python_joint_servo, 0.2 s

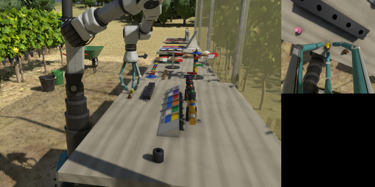R joints -54 141 53 135 -83 63 22, 312 -112 33, 0 0 -100, -44 -90 0, 37, tips 0 -25 199, 21 13 199, -21 12 199. Torso joints 298. Base. Camera 103 -1269 387, 21 93 -31, 98 -22 0
arm.servo_j([-0.934, 2.456, 0.920, 2.356, -1.444, 1.094, 0.387])
arm.gripper.move(0.037)
arm.move_thumb(0.000, -0.025, 0.199)
arm.move_index(0.021, 0.013, 0.199)
arm.move_middle(-0.021, 0.012, 0.199)
torso.move(0.298)
base.move(0.000, 0.000, 0.000)

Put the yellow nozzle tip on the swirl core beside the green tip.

arm.servo_j([-0.966, 2.474, 0.896, 2.354, -1.495, 1.066, 0.415])
arm.gripper.move(0.030)
arm.move_thumb(0.000, -0.021, 0.199)
arm.move_index(0.018, 0.010, 0.199)
arm.move_middle(-0.017, 0.010, 0.199)
